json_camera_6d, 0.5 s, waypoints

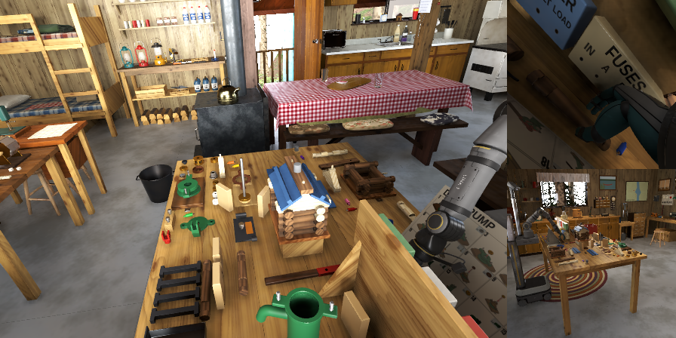R 409 332 781, 17 85 49, -98 21 -3, 36, tips 13 15 104, 18 64 105, 4 63 106. Base. Camera 1545, -6 -87 -49
{"arm": {"position": [0.409, 0.332, 0.781], "rotation": [0.125, 0.478, -0.869, -0.977, 0.210, -0.025], "gripper": 0.036, "thumb": [0.013, 0.015, 0.104], "index": [0.018, 0.064, 0.105], "middle": [0.004, 0.063, 0.106]}, "base": [0.000, 0.000, 0.000]}

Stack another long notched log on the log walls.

{"arm": {"position": [0.405, 0.360, 0.793], "rotation": [0.127, 0.477, -0.870, -0.978, 0.209, -0.028], "gripper": 0.036, "thumb": [0.013, 0.015, 0.104], "index": [0.018, 0.064, 0.105], "middle": [0.004, 0.063, 0.106]}, "base": [0.000, 0.000, 0.000]}
